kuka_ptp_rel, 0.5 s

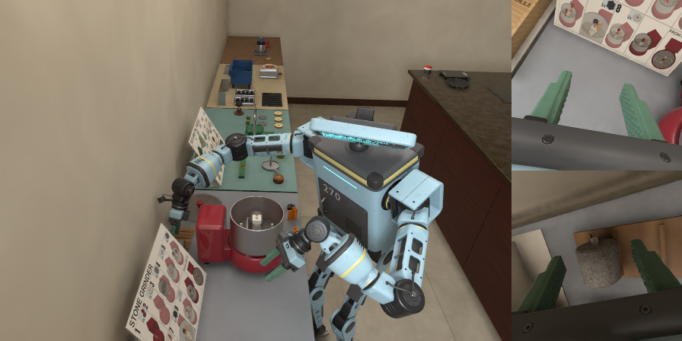R joints 96 47 -94 63 -87 53 54, 650 -381 79, 37 17 -91, -57 -74 -37, 73. L joints 81 37 -52 116 -131 85 40, 553 130 284, 66 -28 -70, -39 -92 0, 54. Torso joints 483. Base. Camera 1063 770 1197, -48 -68 -56, -82 57 2

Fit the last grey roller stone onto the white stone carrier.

R: PTP_REL {A1 -0.36, A2 1.51, A3 -1.67, A4 7.18, A5 -4.54, A6 -2.03, A7 8.31}
L: PTP_REL {A1 0.01, A2 -0.02, A3 -0.01, A4 -0.05, A5 0.00, A6 -0.02, A7 -0.03}
